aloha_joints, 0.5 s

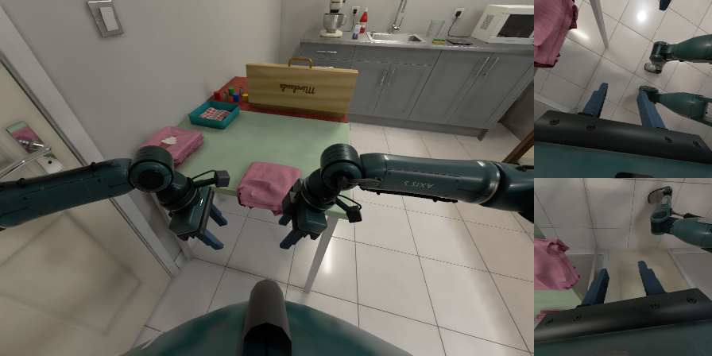R joints 78 40 -88 119 -97 68 -12, 372 -42 909, 0 38 -93, -100 0 0, 50. L joints 70 52 -79 122 84 -72 -22, 371 109 907, 1 -37 -93, -100 0 -1, 50. Torso joints 387. Base. Head 0 43. Camera 112 0 1320, 73 0 -68, 0 -100 0
[1.214, 0.902, -1.381, 2.137, 1.468, -1.250, -0.379, 0.46, 1.356, 0.690, -1.537, 2.076, -1.693, 1.182, -0.202, 0.46, 0.387, 0.000, 0.000, 0.000, -0.001, 0.752]

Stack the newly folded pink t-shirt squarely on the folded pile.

[1.217, 0.901, -1.377, 2.139, 1.472, -1.254, -0.376, 0.46, 1.358, 0.690, -1.534, 2.077, -1.689, 1.185, -0.202, 0.46, 0.332, 0.000, 0.000, 0.000, -0.001, 0.752]
